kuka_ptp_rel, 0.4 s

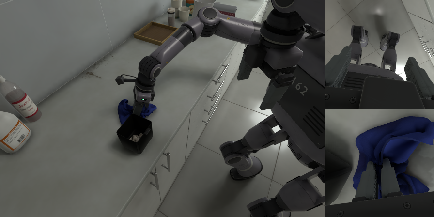R joints 104 30 -117 68 -80 56 39, 637 -230 27, 38 9 -92, -3 -99 -10, 12. L joints 138 6 -96 79 -43 98 -106, 342 -6 287, 0 0 -100, 0 -100 0, 94. Torso joints 240. Camera 617 265 599, -12 -64 -76, -97 22 -4

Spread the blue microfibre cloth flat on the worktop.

R: PTP_REL {A1 3.47, A2 7.00, A3 -2.80, A4 14.74, A5 -5.60, A6 -1.97, A7 8.61}
R: GRIP(6.7)
L: PTP_REL {A1 -0.06, A2 -0.10, A3 -0.03, A4 -0.17, A5 -0.02, A6 0.05, A7 -0.08}
